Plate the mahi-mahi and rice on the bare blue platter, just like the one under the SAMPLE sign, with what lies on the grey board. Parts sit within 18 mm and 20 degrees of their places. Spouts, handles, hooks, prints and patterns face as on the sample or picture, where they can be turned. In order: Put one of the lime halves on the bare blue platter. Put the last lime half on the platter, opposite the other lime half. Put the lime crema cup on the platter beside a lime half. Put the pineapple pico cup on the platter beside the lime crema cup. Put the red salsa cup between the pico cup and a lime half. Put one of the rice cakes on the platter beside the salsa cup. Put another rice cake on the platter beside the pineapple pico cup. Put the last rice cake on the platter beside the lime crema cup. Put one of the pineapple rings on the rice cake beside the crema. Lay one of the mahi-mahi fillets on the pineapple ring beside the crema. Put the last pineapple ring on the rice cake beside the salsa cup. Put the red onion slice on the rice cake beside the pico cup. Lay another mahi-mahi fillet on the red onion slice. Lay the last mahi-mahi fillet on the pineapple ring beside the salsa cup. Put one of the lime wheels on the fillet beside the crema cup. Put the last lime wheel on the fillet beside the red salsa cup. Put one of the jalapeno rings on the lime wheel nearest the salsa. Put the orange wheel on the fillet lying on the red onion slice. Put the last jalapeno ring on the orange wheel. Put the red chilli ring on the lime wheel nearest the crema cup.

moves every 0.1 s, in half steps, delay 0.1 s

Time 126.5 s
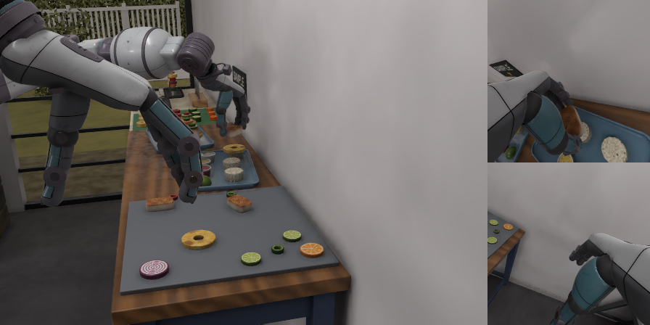C519 R467546366501600500600499509119t521486652i530630654m506630655e392549276 L488587587501600500448500415065t522484653i534400654m509399655e364535603

L502502573502462502500
L503506571502462500500
L503512571502462500500e525494491
L502522567502460500500
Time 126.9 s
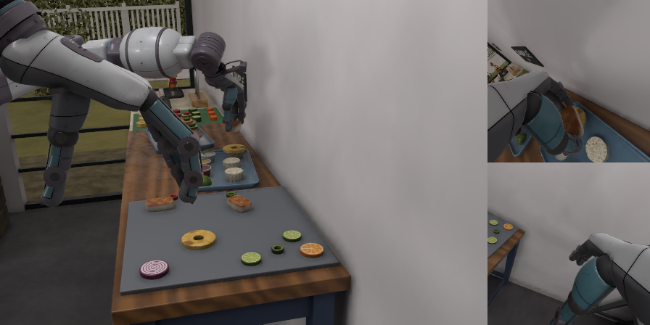C519 R467546366501600500600499509119t521486652i530630654m506630655e392549276 L489588602501600500474500403065t522484653i534400654m509399655e368535602

L501530561502462500500
L502538545502470500500
L500542529500478502500
L501526512
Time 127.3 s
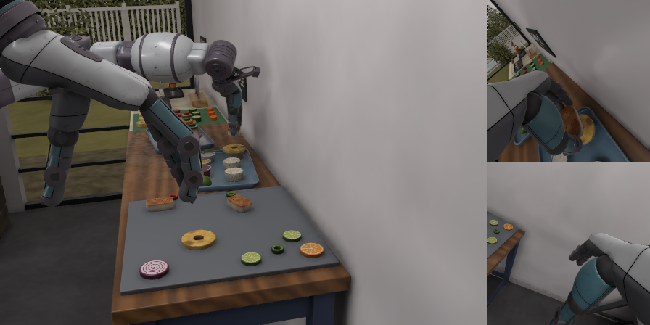C519 R467546366501600500600499509119t521486652i530630654m506630655e393550276 L489595614501600500499500400064t522484653i534400654m509399655e373536600

hold
L500498498502500500500
hold
L500500500
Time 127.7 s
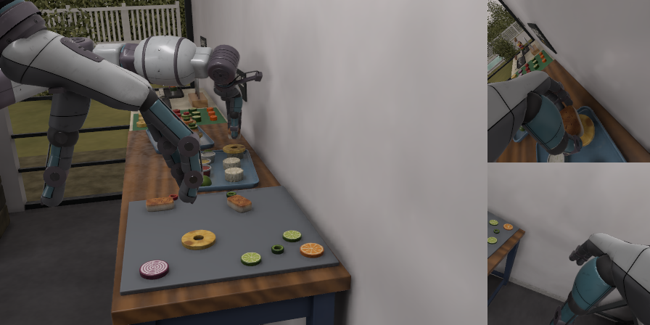C519 R467546366501600500600499509119t521486652i530630654m506630655e393550276 L489597615500600500502500400064t522484653i534400654m509399655e375537599

L500502502
L500514502
L500524502
L500524500
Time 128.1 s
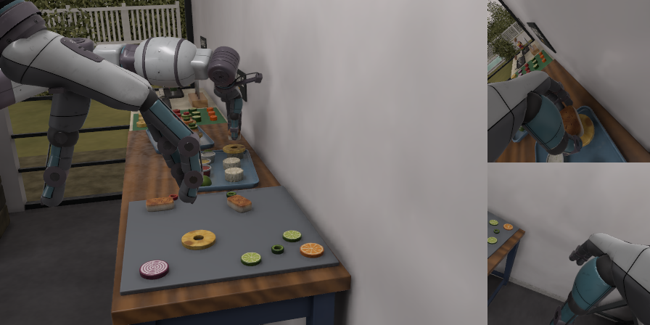C519 R467546366501600500600499509119t521486652i530630654m506630655e393550276 L489599615500600500502500400064t522484653i534400654m509399655e375537599

L500516500
hold
hold
L500500500
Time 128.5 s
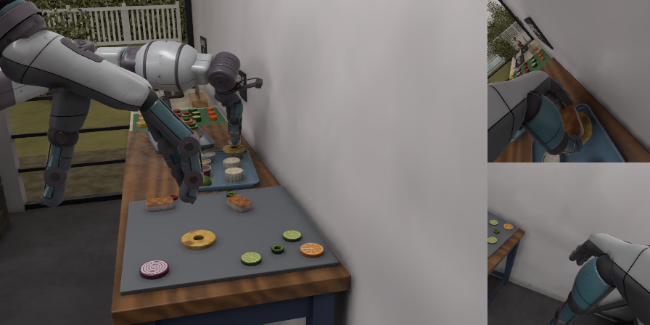C519 R467546366501600500600499509119t521486652i530630654m506630655e393550276 L489602615500600500502500400064t522484653i534400654m509399655e375539599

hold
L500502500
L500508500e502498500
L500516500e502500500
L500516500
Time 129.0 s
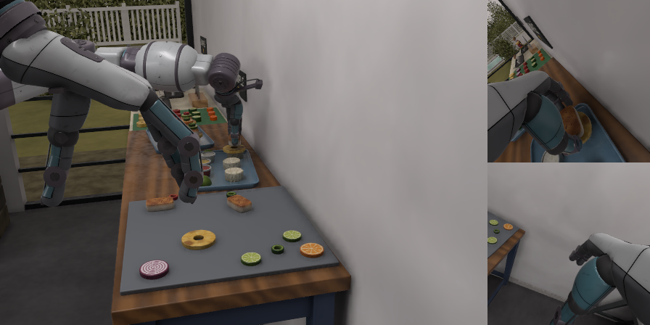C519 R467546366501600500600499509119t521486652i530630654m506630655e393550276 L489603615500600500502500400064t522484653i534400654m509399655e375539599

L500516500t500497500
L500506500t500499500i500501500m500501500
L500504500t500501500i500499500m500499500
hold
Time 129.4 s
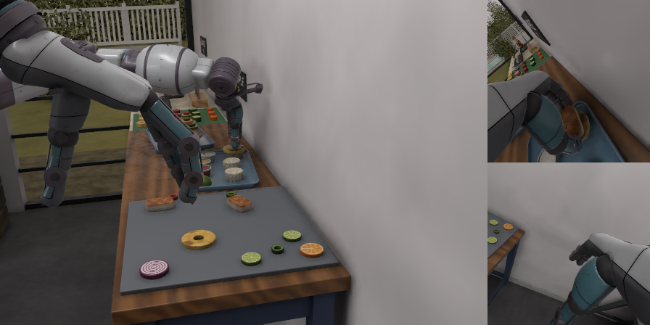C519 R467546366501600500600499509119t521486652i530630654m506630655e392549276 L489606615500600500502500400065t522485653i534400654m509399655e375539599

Lt500501500i500498500m500499500
Lt500501500m500498500
Lt500503500i500497500m500497500
Lt500505500i500495500m500495500
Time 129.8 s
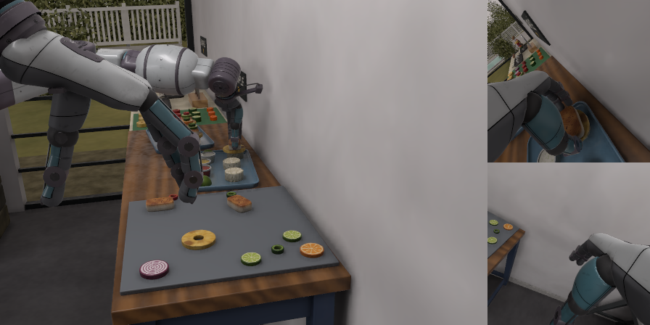C519 R467546366501600500600499509119t521486652i530630654m506630655e392549276 L489606615500600500502500400068t522486653i534398654m509397655e375539599

L500496500t500503500i500498500m500498500
L500490500t500505500i500496500m500496500
L500478500t500505500i500495500m500496500
L500468498m500496500
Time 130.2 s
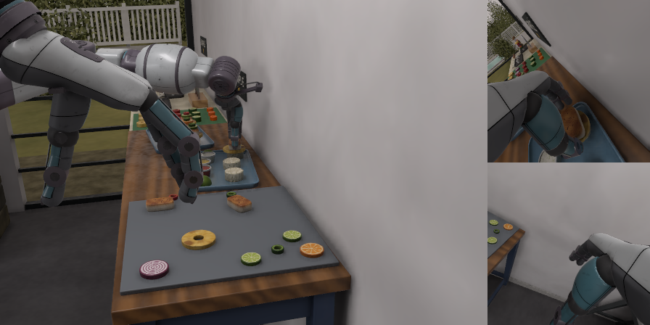C519 R467546366501600500600499509119t521486652i530630654m506630655e392549276 L489604615500600500502500400078t522491654i534393654m509392655e375539599

L499456494500504500500i500498500e494480499
Re502502502 L499446484500512500500
L497442466500522500500e477486507
L494444444500530500500e474496510
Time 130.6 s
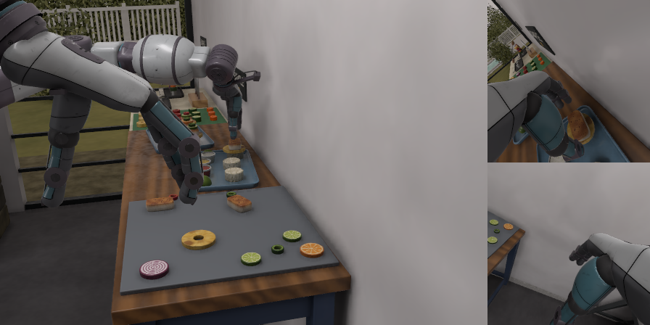C519 R467546366501600500600499509119t521486652i530630654m506630655e393550276 L489594613500600501496501400084t522494653i534390654m509390655e374536599

L488468429500536502500e470500511
L492476418500538500500e470498511
L489490414498538500500e477498507
L491498412498540500500
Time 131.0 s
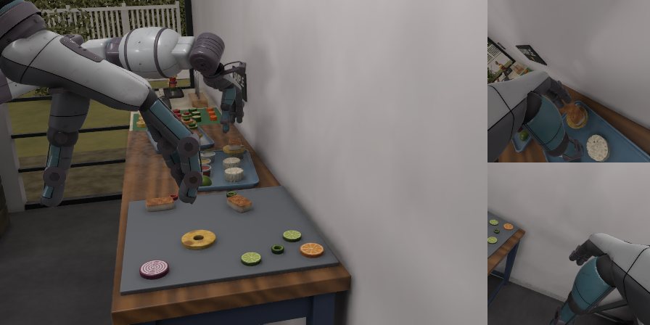C519 R467546366501600500600499509119t521486652i530630654m506630655e392549276 L487587597501600502470502404084t522494653i534390654m509390655e368535601

L488502410498540502500
L490498410498538500500
L490502410496538501500e489502505
L491504412496538501500e494498501
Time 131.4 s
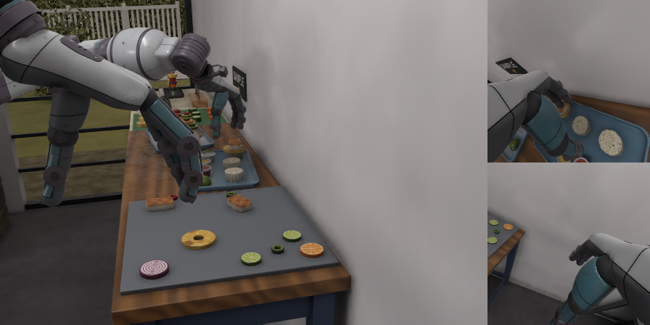C519 R467546366501600500600499509119t521486652i530630654m506630655e393550276 L485586578501600502445502417084t522494653i534390654m509390655e364535603

L491502412498538500500e496498501
L491504412498538500500e498500500
L491502412498540500500e500500500
L490502410498540500500e502498500
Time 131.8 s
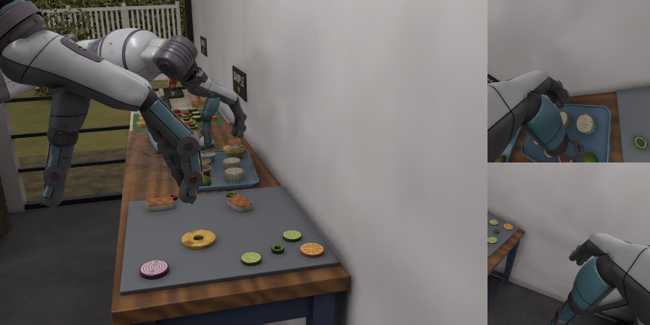C519 R467546366501600500600499509119t521486652i530630654m506630655e392549276 L483587559501600501424501436084t522494653i534390654m509390655e363535603

L490502410498538500500e506496499
L490502410498538500500e511494495
L490502410498538500500
L491502412497538503500
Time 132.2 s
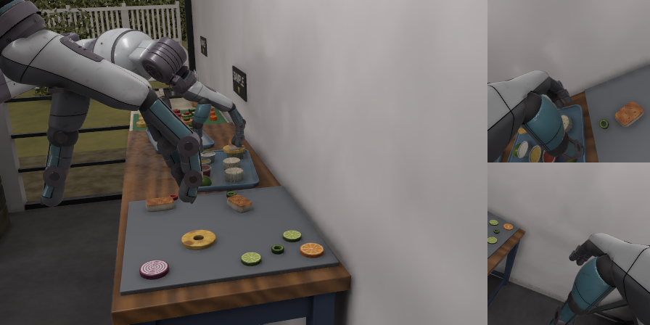C519 R467546366501600500600499509119t521486652i530630654m506630655e392549276 L481587540501600501408502460084t522494653i534390654m509390655e365534602

L491502412496538501500
L491502412498540500500e523494491
L491502412498540500500e526488488
L490500410498538500500e531486485
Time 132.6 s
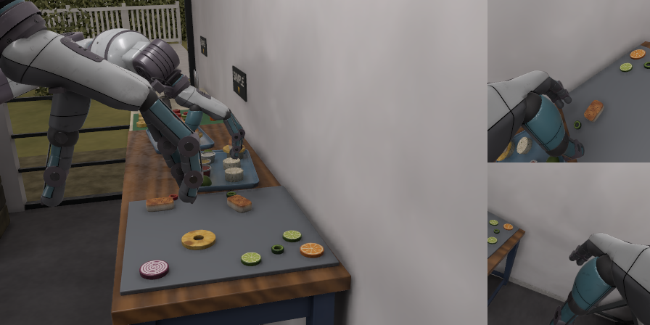C519 R467546366501600500600499509119t521486652i530630654m506630655e393550276 L479587522501600501401501488084t522494653i534390654m509390655e369533601

L492500410498538500500e535490484
L492500410498538500500e537492484
L491502412498540500500e540492479
L491504412498540500500e540490479
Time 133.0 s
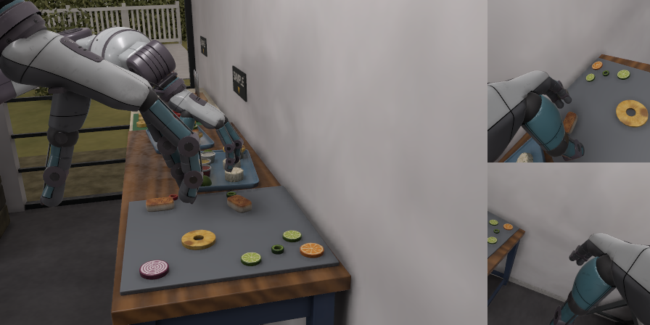C519 R467546366501600500600499509119t521486652i530630654m506630655e392549276 L477587502501600501401501516084t522494653i534390654m509390655e377531597

L491510412498538500500e542492478
L491518414498538502500
L493536422498538502500
L495552431498538500500
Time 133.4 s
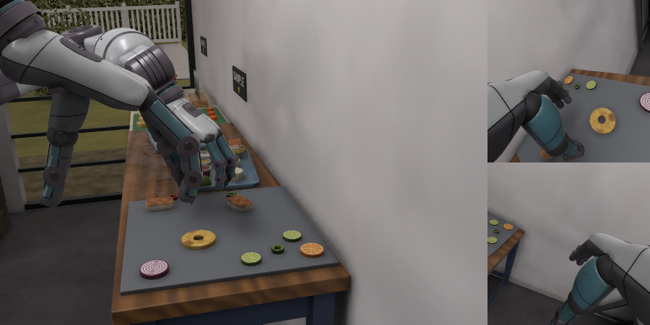C519 R467546366501600500600499509119t521486652i530630654m506630655e393549276 L474589484501600501410500543084t522494653i534390654m509390655e386529592

L495564448496534501500e533526484
L495568466496526501500e524526489
L498564482498516500500e515522495
L498554492
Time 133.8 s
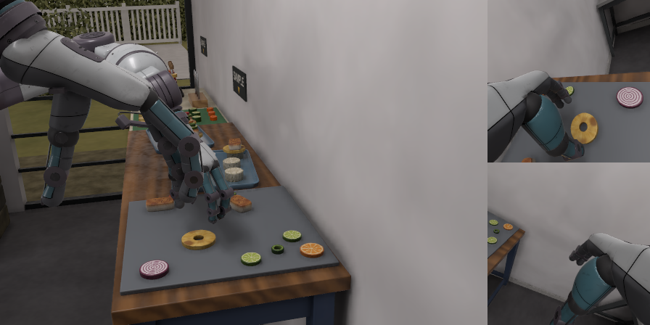C519 R467546366501600500600499509119t521486652i530630654m506630655e393549276 L473602474501600500422500562084t522494653i534390654m509390655e394533588

L501540496500502500500
L500528498
L500518500
L500508500
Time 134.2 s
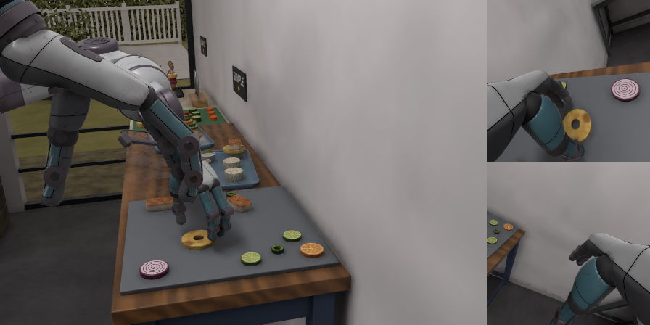C519 R467546366501600500600499509119t521486652i530630654m506630655e393550276 L473610473500600500423500563084t522494653i534390654m509390655e396537588

hold
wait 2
L500502500
L502506498
L503508497
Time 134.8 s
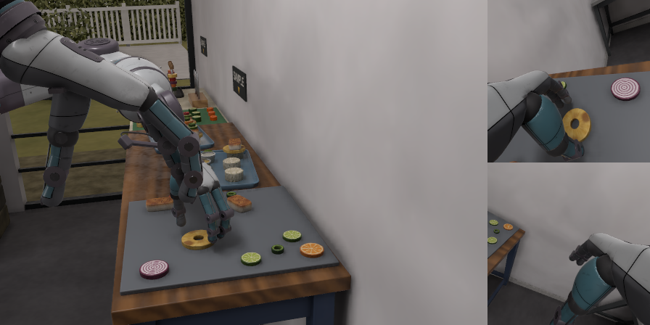C519 R467546366501600500600499509119t521486652i530630654m506630655e393550276 L473611473501600500423500563084t522494653i534390654m509390655e396538588

L503510497
L503510497
L502510498
L500510500
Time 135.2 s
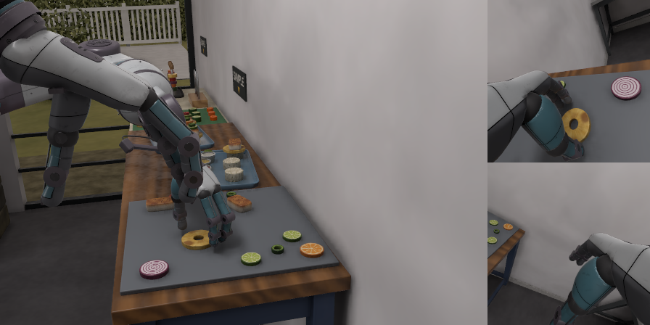C519 R467546366501600500600499509119t521486652i530630654m506630655e393550276 L474613473501600500423500563084t522494653i534390654m509390655e397539587

L500510500
L500508500
L500508500
L500508500
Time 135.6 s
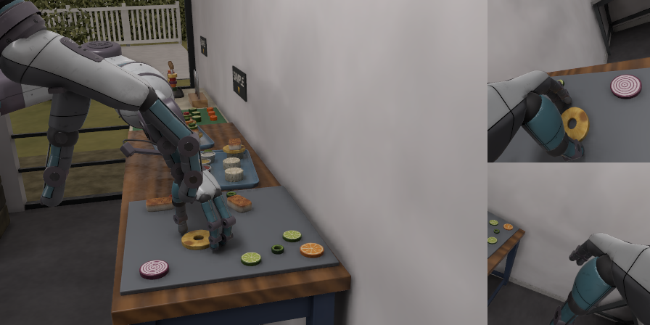C519 R467546366501600500600499509119t521486652i530630654m506630655e393550276 L474615472500600500423500563084t522494653i534390654m509390655e398540587

L500506500
L500500500
hold
hold
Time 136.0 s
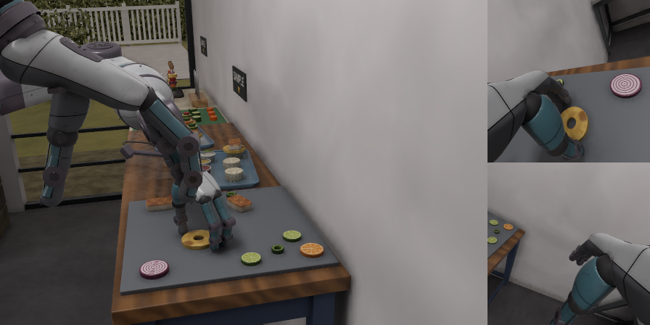C519 R467546366501600500600499509119t521486652i530630654m506630655e393550276 L474615472501600500423501563084t522494653i534390654m509390655e398540587

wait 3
L498504500
L498506500t500499500i500502500m500502500
Lt500496500i500505500m500505500
Lt500492500i500505500m500509500
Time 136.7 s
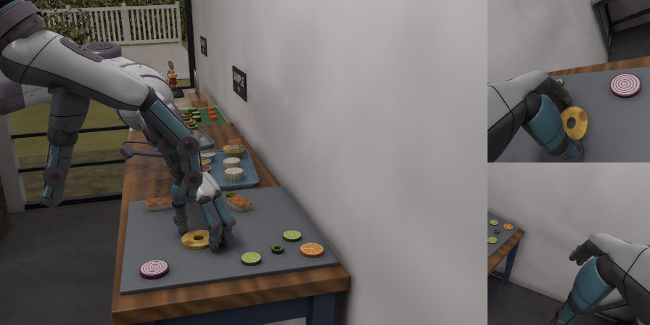C519 R467546366501600500600499509119t521486652i530630654m506630655e393550276 L474616472501600500423501563083t522494653i534391654m509390654e398540587

Lt500496500i500505500m500505500
Lt500496500i500505500m500505500
Lt500497500i500505500m500505500
Lt500496500
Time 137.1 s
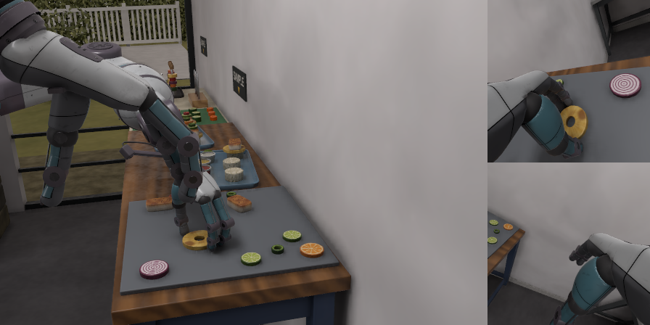C519 R467546366501600500600499509119t521486652i530630654m506630655e393550276 L474616472501600500423501563072t522489653i534397654m509396654e398540587

hold
Lt500499500i500501500m500501500
hold
L500504502t500498500i500502500
L500500502
L500494502
L500490500
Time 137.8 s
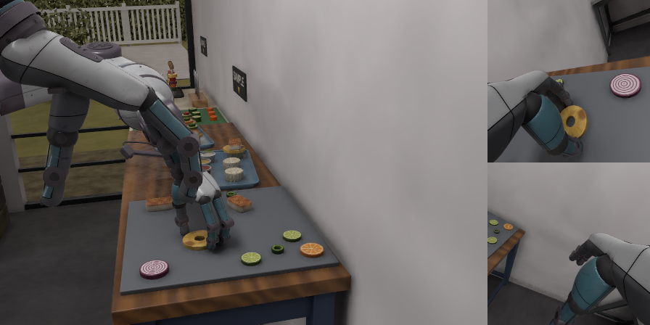C519 R467546366501600500600499509119t521486652i530630654m506630655e393550276 L474616472501600500423501563069t522488653i534399655m509399654e397540587

L500484500
L500478500
L500470500
L500464500
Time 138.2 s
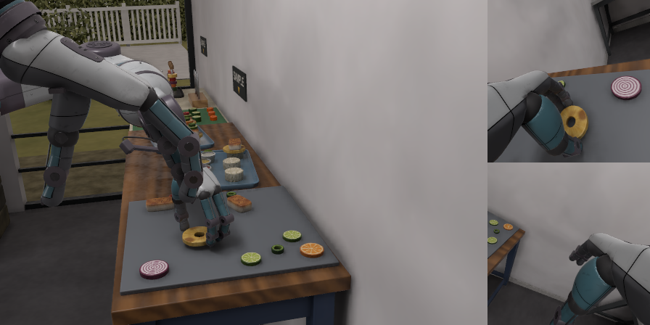C519 R467546366501600500600499509119t521486652i530630654m506630655e393550276 L474612473501600500423501563068t522488653i534399655m509399654e397539587

L500462500
L500474500
Le498490500
hold
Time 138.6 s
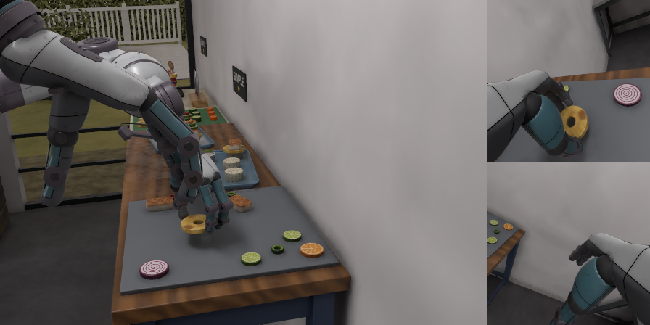C519 R467546366501600500600499509119t521486652i530630654m506630655e393550276 L474605473501600500423501563068t522488653i534399655m509399654e396537588

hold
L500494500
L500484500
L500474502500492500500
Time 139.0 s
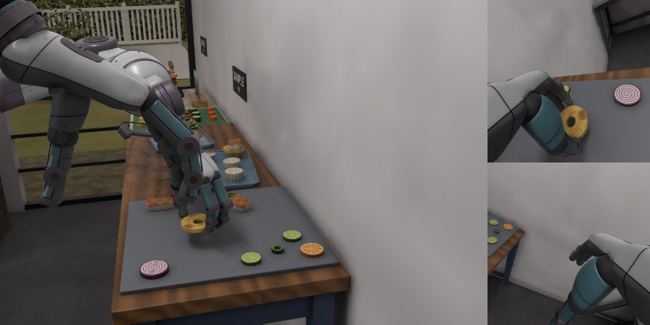C519 R467546366501600500600499509119t521486652i530630654m506630655e393550276 L474605473501600500423500563068t522488653i534399655m509399654e396536587

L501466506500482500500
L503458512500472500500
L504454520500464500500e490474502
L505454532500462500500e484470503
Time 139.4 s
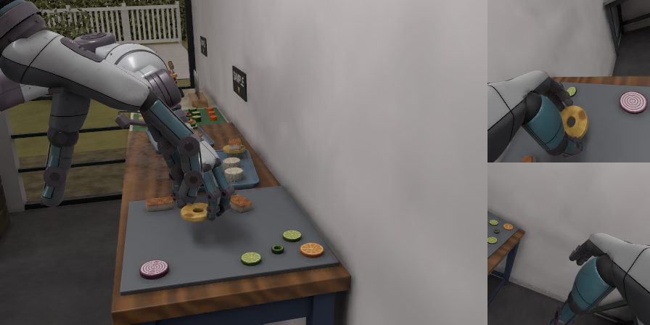C519 R467546366501600500600499509119t521486652i530630654m506630655e393550276 L474598474500600500416501554068t522488653i534399655m509399654e395533588

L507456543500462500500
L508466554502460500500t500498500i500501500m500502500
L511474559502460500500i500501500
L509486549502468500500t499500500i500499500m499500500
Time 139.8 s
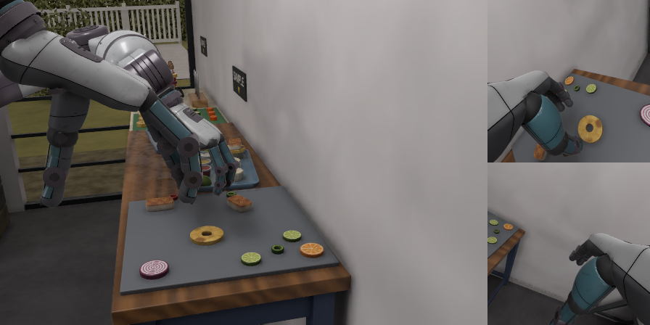C519 R467546366501600500600499509119t521486652i530630654m506630655e393550276 L476589483500600499404501527066t522486653i534400655m509400654e391529590

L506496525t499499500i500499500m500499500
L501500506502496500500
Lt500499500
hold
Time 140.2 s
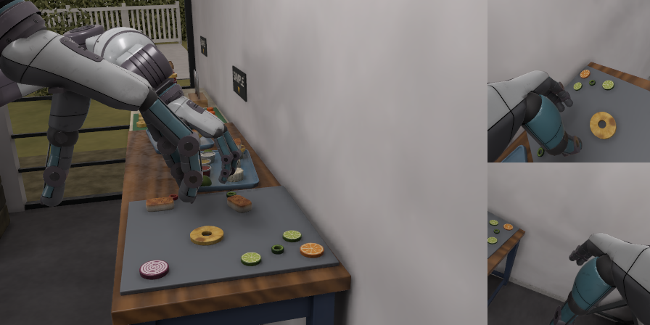C519 R467546366501600500600499509119t521486652i530630654m506630655e393550276 L477587489501600500401501513065t521485653i534400655m509400654e388529591

L500500498500500500500t500502500i500497500m500497500
L501500494t500506500i500494500m500494500
L501502487500502500500t500509500i500491500m500491500
L502506479500508500500t500508500i500493500m500493500
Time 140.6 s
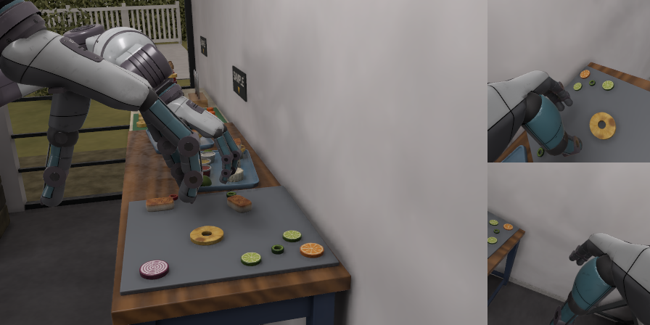C519 R467546366501600500600499509119t521486652i530630654m506630655e393550276 L477587488501600500401501513070t521487653i534397655m509397654e389528590

L502512471500516500500
L501524465500526500500
L501538465500532500500
L502552471500534500500e513518495
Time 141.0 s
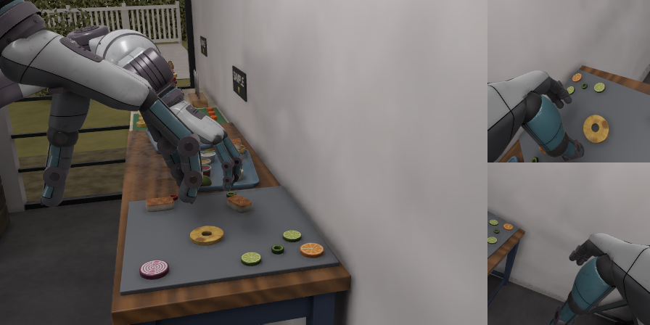C519 R467546366501600500600499509119t521486652i530630654m506630655e393550276 L477590483501600500403501524084t521495653i534390655m509390654e392530589

L502558479498532500500
L499558486498526500500
L498554492498518500500
L499546496
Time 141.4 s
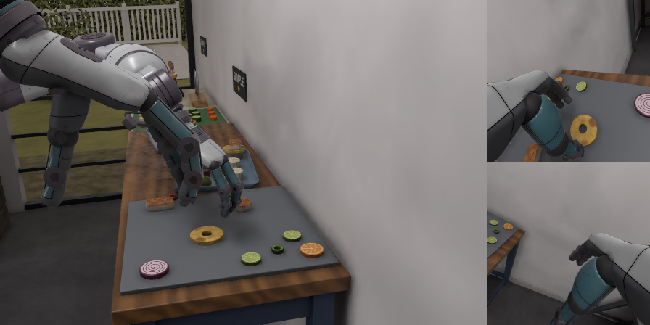C519 R467546366501600500600499509119t521486652i530630654m506630655e393550276 L477601478501600500411500546084t521495653i534390655m509390654e395534588

L500536498500502500500
L500526500
L502516500e502502500
L500508500e498498502
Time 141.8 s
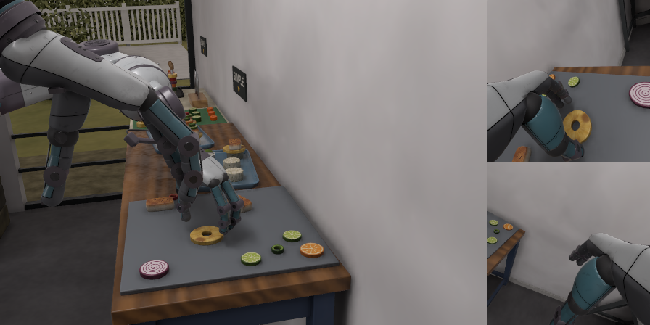C519 R467546366501600500600499509119t521486652i530630654m506630655e393550276 L477610477500600500413500549084t521495653i534390655m509390654e396539588

L500502500e500498500
hold
hold
L500502500
L502506500
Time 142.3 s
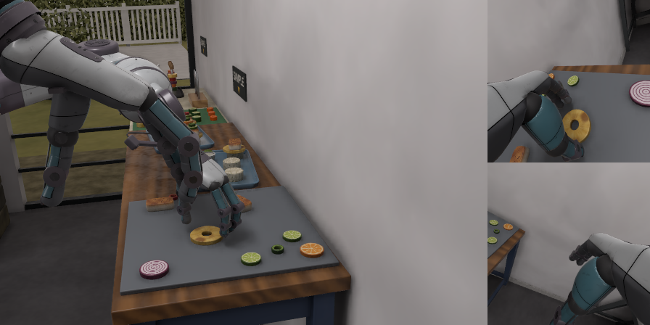C519 R467546366501600500600499509119t521486652i530630654m506630655e393550276 L477611477501600500413500549084t521495653i534390655m509390654e396538588

L502508500
L502510500
L502510500
L502510500
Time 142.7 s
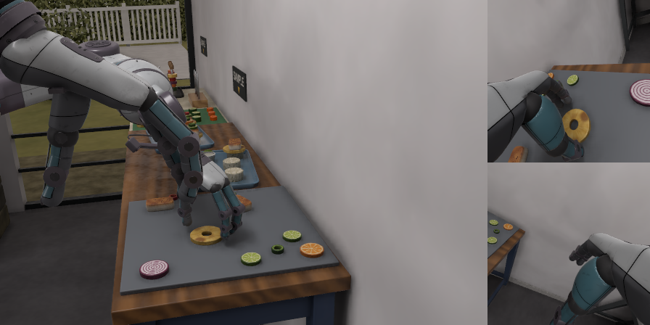C519 R467546366501600500600499509119t521486652i530630654m506630655e393550276 L478612477500600500413500549084t521495653i534390655m509390654e396539588

L502508500
L500510500
L500510500
L500510500
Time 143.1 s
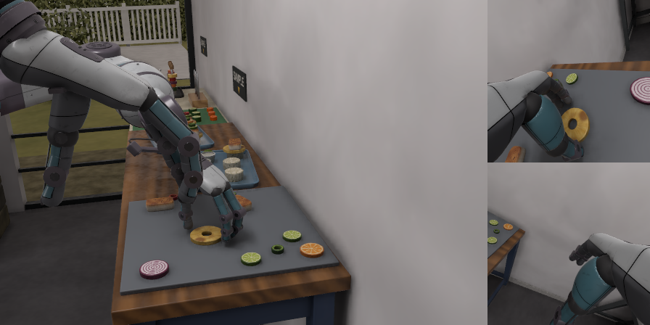C519 R467546366501600500600499509119t521486652i530630654m506630655e393550276 L478614477500600500413500549084t521495653i534390655m509390654e397540588

L500508498
L500506498
L500500500
hold
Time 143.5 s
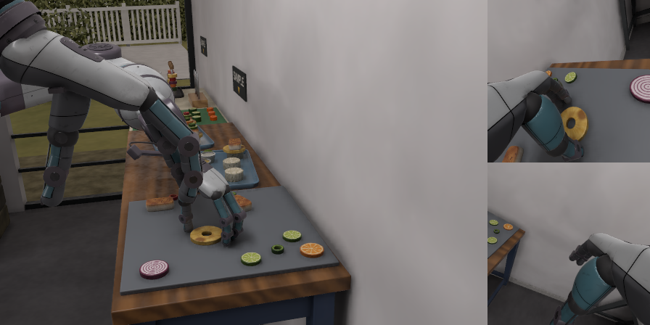C519 R467546366501600500600499509119t521486652i530630654m506630655e393550276 L478616477501600500413501549084t521495653i534390655m509390654e397541587

hold
hold
Lm500499500
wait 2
L500504500
L500506500i500501500m500501500
L498508500t500496500i500505500m500504501
Lt500493500m500508501
